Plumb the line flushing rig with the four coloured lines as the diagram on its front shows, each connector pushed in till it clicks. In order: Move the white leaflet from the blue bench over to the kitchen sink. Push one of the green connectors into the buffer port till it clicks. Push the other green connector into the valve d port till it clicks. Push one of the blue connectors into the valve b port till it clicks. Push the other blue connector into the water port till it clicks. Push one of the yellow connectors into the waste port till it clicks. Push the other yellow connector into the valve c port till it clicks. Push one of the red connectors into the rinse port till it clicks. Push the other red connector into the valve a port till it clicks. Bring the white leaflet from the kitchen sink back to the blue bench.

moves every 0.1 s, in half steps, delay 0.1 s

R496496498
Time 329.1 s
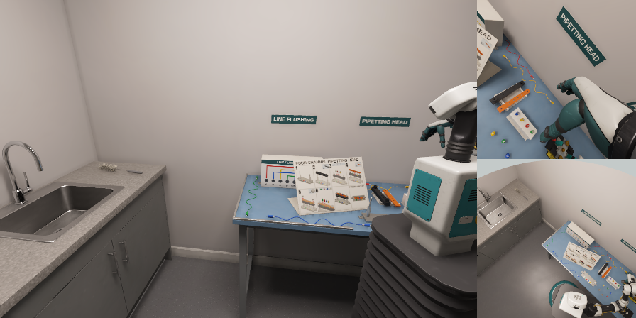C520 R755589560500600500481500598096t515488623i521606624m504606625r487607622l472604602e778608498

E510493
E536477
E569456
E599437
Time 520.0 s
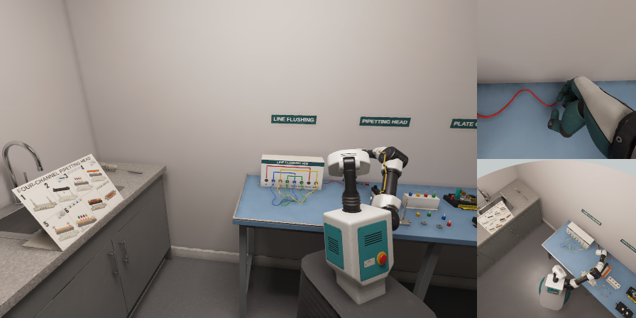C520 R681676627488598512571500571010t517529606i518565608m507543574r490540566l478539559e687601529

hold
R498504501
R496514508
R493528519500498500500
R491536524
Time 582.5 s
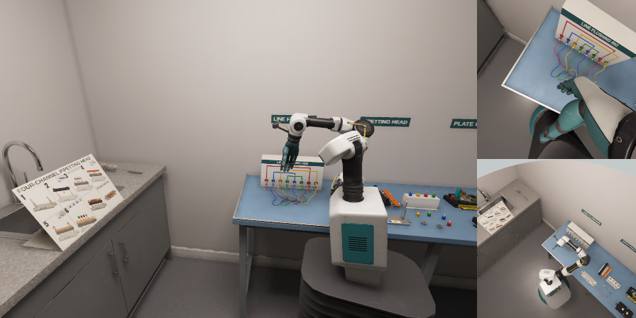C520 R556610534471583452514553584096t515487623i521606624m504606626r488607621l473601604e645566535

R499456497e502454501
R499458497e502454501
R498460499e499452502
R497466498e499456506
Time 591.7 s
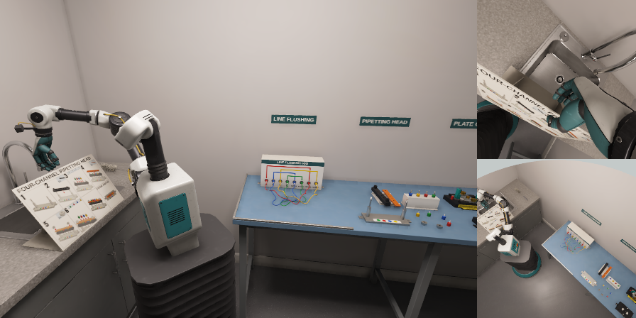C520 R292600506549587493414549512036t515521624i521572625m504572625r488573622l472576609e361559537

R526538497t501517496i500491498m500496499
R522532495t500505500i500497500m500498500
R518520496t501515496i500491498m500495499
R512512497t499492502i500505501m500502501
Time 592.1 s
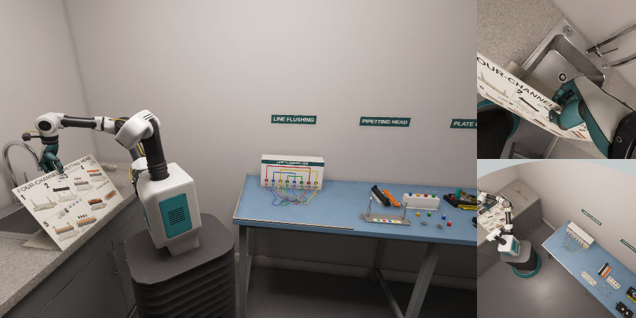C520 R297608505549587493414549512021t516531623i521566625m504568625r488571622l472573609e362568545

hold
hold
Rt500495501
hold
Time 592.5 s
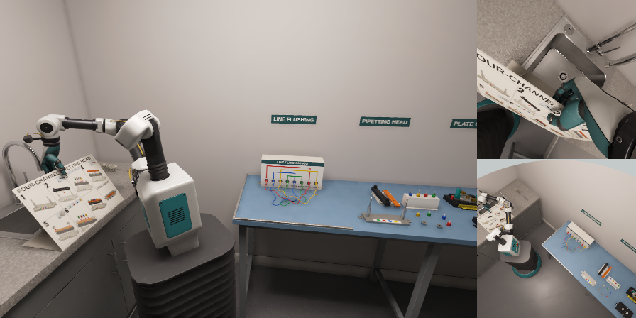C520 R298609505549587493414549512032t515524624i521571625m504571626r488571622l472573609e362569546

Rt500505500i500495500m500495500r500495500l500495500
hold
Rt500505500i500495500m500494500r500495500l500495500
Rt500504500i500495500m500494500r500495500l500494500
Rt500504500i500495500m500494500r500495500l500494500
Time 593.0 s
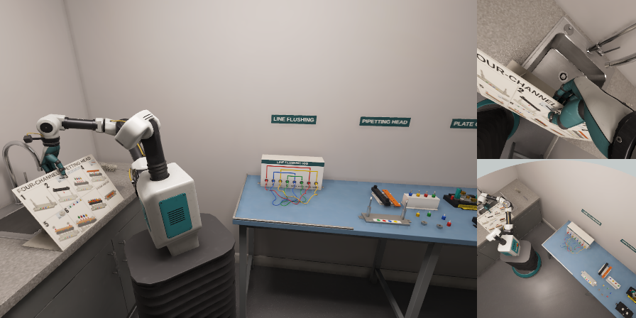C520 R298609505549587493414549512022t515529624i521565625m504565626r488566622l472568610e362568546

Rt500504500i500495500m500494500r500495500l500494500
Rt500504500i500495500m500494500r500495500l500494500
Rt500504500i500495500m500494500r500495500l500494500
Rt500504500i500495500m500494500r500495500l501494500
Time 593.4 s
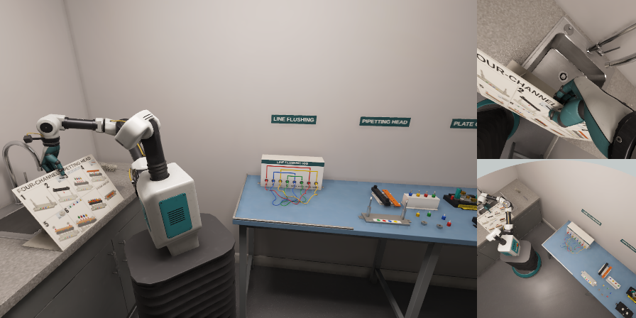C520 R298609505549587493414549512009t515534624i521558625m504557626r488559622l472559610e362568546

Rt500504500i500495500m500494500r500495500l501494500
Rt500504500i500495500r500495500
Rt500505500i500495500m500499499r500495500
Rt500506498i500497499m500497498r500493500l500495500
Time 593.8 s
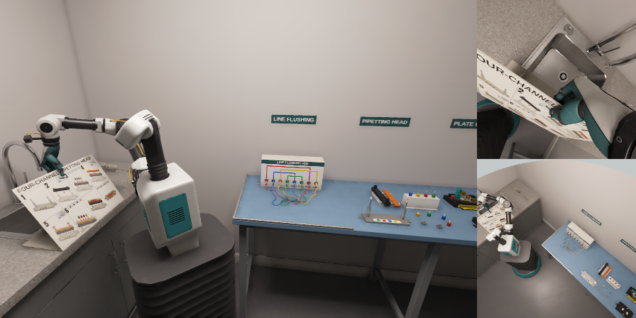C520 R298609505549587493414549512001t515537625i521553626m504553626r488553622l473553610e362568546

R504498500t502519492i499491495m500493496
Rt504530485i499485492m501490495r501495498
Rt505533482i499484492m501490495r501493497l501498499
Rt504533483m501490495l501498499
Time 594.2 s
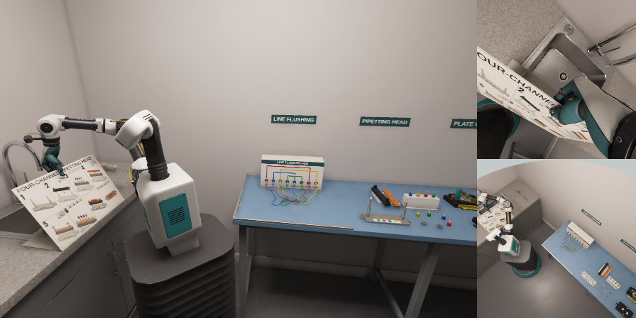C520 R298609505549587493414549512000t516539624i522551624m504551625r487550622l472550610e362569546

Rr501494497
Rr502493497
R502494498502500500500i500483492
hold
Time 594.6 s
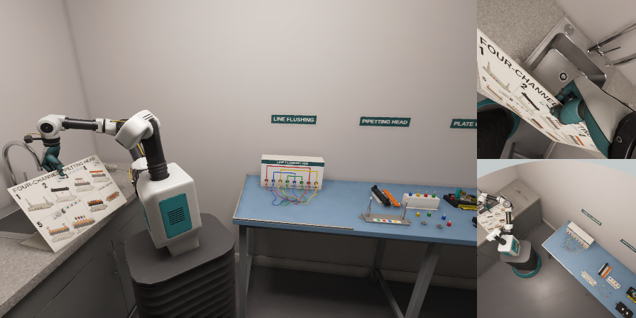C520 R298609505549587493414549512000t515540624i519552625m504551625r488549622l473548609e362569546

hold
R502490500500498496500
R504480500499496492500
R510468499498494486500
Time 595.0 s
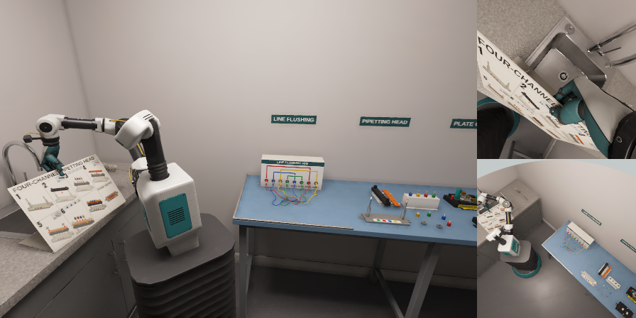C520 R298608505551586494415552511000t516539624i522552625m504551625r488549622l473548609e362567545

R522458495498492484500
R537454493498492484500
R550458494499494488500
R548470494
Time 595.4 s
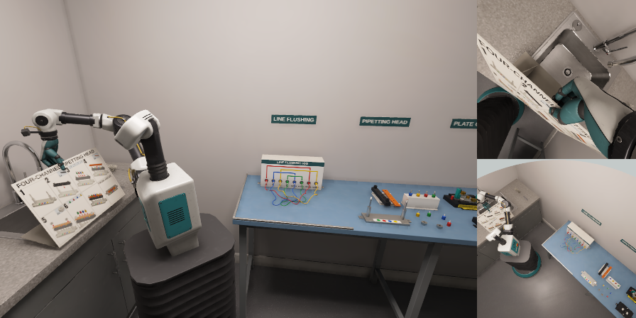C520 R303601504559581495420559506000t517539624i522552625m504550625r488547622l473548609e362563542

R536482496
R518490498
hold
R502496498t502533483m501492496
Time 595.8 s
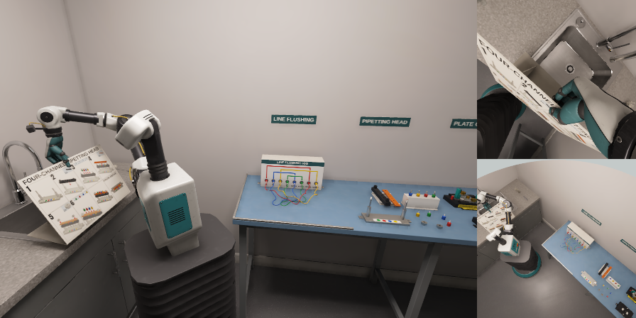C520 R309598504560580495420560505000t517539624i522552625m504550625r488547622l473548609e365563544

R504496498500498498500
hold
hold
hold
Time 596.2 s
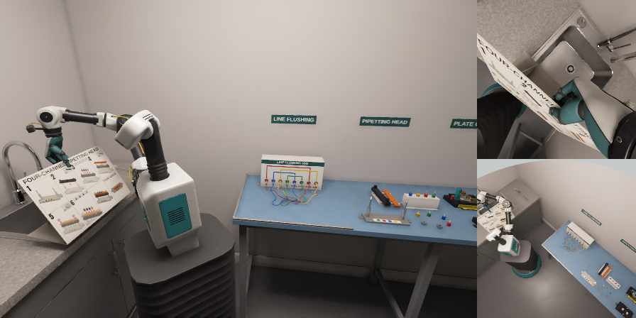C520 R309598504561579496421561504000t517539624i522552625m505550625r488547622l473548609e365563544

B496502497
B488506491
B479510484
B470515477
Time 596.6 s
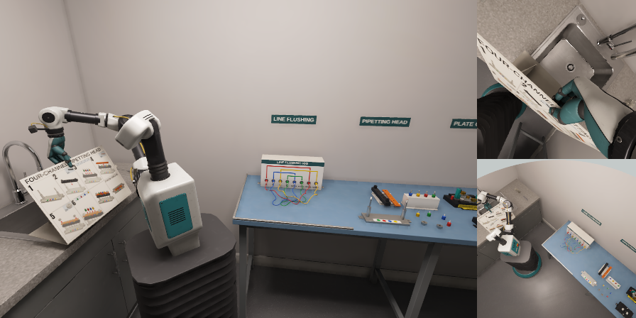C520 R312599506561579495421561506000t517539624i522552625m505550625r488547622l473548609e368563545

B462519470
B456523465
B450526461
B446528457
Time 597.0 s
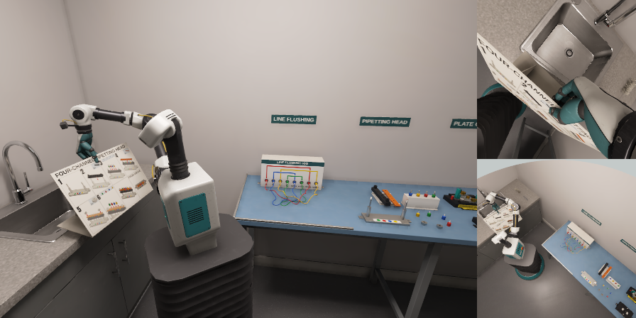C520 R337598519560579489422561513000t517539624i522552625m505550625r488547622l473548609e393563552

B442530454
B440532451
B438533450
B436534449
